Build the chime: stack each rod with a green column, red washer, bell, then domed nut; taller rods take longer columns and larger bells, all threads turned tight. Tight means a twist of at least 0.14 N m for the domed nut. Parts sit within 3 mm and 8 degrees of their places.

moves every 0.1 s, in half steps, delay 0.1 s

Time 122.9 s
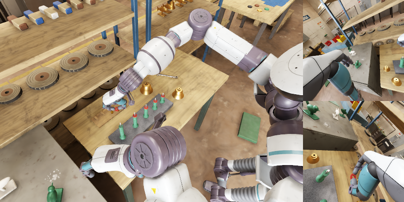C551 R459704402509598518400509500006t524538634i527573635m509555579e563618469 L477642297500600500599500490119t521514652i530370654m506370654e541646202

R528500412516500500500
R524500432515500499500
R514500456
R508500475504500499500
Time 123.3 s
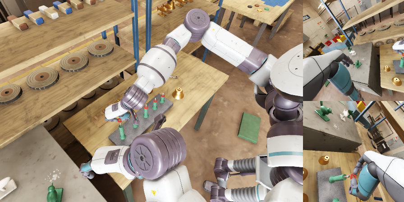C551 R464704385510595529400510501006t524538634i527573635m509555579e555612456 L477642296500600500599500490119t521514652i530370654m506370654e541646202

R503500488
R501500494
R500500498
hold
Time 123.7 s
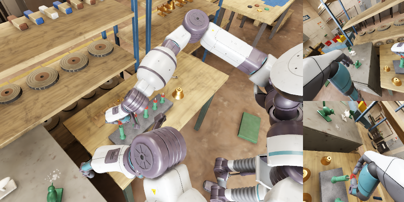C551 R465704383510595530401510501006t524538634i527573635m509555579e554612452 L477642297500600500599500490119t521514652i530370654m506370654e541646202

hold
hold
Rt502508497
hold
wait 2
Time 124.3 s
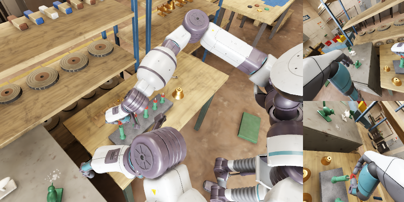C551 R465704383510595530401510501006t524538634i527573635m509555579e554612452 L477642297500600500599500490119t521514652i530370654m506370654e541646202

R499502504
hold
R499504504
R498506500
R500510500
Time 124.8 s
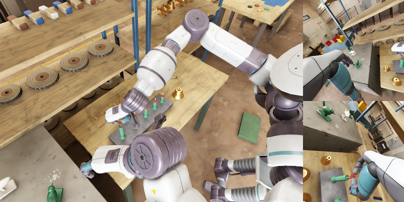C551 R465704383510595530401510501006t524538634i527573635m509555579e554612453 L477642297500600500599500490119t521514652i530370654m506370654e541646202

R500512500
R500512500
R500512500
R500512500
